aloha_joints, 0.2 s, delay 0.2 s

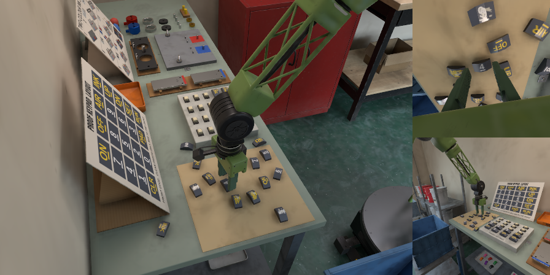R joints -8 53 92 0 35 -13, 932 117 879, 0 0 -100, 35 -94 0, 46. Torso joints 708. Base. Camera 1039 676 1613, -6 -71 -70, -100 9 0
[-0.133, 0.919, 1.606, -0.004, 0.618, -0.222, 0.44, 0.708, 0.000, 0.000, 0.000]

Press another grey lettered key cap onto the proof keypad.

[-0.131, 0.932, 1.609, -0.003, 0.602, -0.225, 0.44, 0.708, 0.000, 0.000, 0.000]
